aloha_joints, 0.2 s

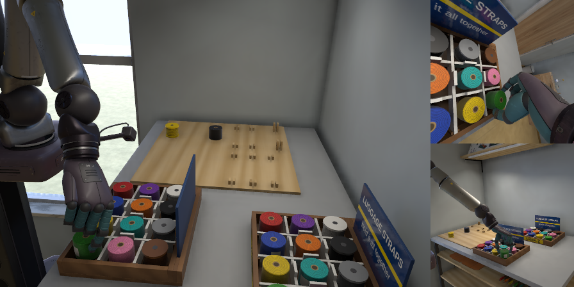R joints 30 22 -20 111 -35 17 28, 356 -390 59, -27 -17 -95, 65 -76 -5, 26, tips 15 17 124, 15 73 125, 7 44 63, -10 42 56, -22 42 51. Torso joints 598. Base. Camera 576 -857 455, 1 91 -41, 100 0 2
[0.518, 0.384, -0.341, 1.937, -0.606, 0.296, 0.485, 0.27, 0.015, 0.017, 0.124, 0.015, 0.073, 0.125, 0.007, 0.044, 0.063, -0.010, 0.042, 0.056, -0.022, 0.042, 0.051, 0.598, 0.000, 0.000, 0.000]

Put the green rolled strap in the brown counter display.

[0.477, 0.416, -0.388, 1.949, -0.637, 0.255, 0.534, 0.12, 0.015, 0.027, 0.123, 0.016, 0.063, 0.124, 0.007, 0.044, 0.062, -0.010, 0.042, 0.056, -0.021, 0.041, 0.051, 0.598, 0.000, 0.000, 0.000]
